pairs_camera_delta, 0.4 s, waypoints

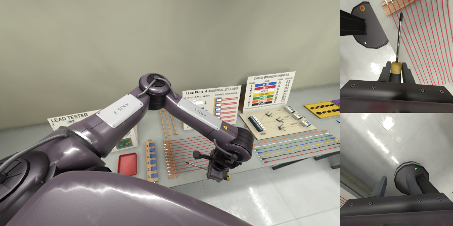R 450 500 356, 0 63 78, -46 69 -56, 48. L 188 271 533, 1 64 77, 34 -73 60, 26. Base. Head 20 50. Camera 755, -1 -64 -77

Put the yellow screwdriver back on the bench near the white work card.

R: position x=-2 y=+0 z=-1 rotation rx=+0.1 ry=+0.1 rz=-0.1 | L: position x=-2 y=+0 z=-1 rotation rx=+0.1 ry=+0.1 rz=-0.1 grip=-10 | base forward=+43 left=-31 turn_left=-2.9
